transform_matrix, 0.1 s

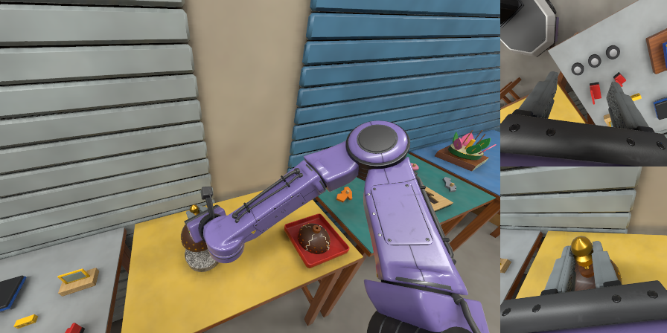R 548 -86 1031, 88 13 -45, 14 -99 0, 27. L 321 360 1055, 0 0 -100, 71 71 0, 70. Base. Head -29 36. Camera 127 -42 1483, 71 -39 -58, -48 -88 0
right matrix: 0.444 0.145 0.884 0.548 0.067 -0.989 0.128 -0.086 0.894 0.002 -0.449 1.031; gripper: 0.027
left matrix: -0.706 0.709 -0.001 0.321 0.709 0.705 -0.003 0.360 -0.001 -0.003 -1.000 1.055; gripper: 0.070
base: 0.000 0.000 0.000
head: -0.499 0.620

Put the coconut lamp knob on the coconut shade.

right matrix: 0.443 0.145 0.885 0.546 0.067 -0.989 0.128 -0.085 0.894 0.003 -0.448 1.023; gripper: 0.017
left matrix: -0.706 0.709 -0.001 0.321 0.709 0.706 -0.003 0.360 -0.001 -0.003 -1.000 1.055
base: 0.000 0.000 0.001
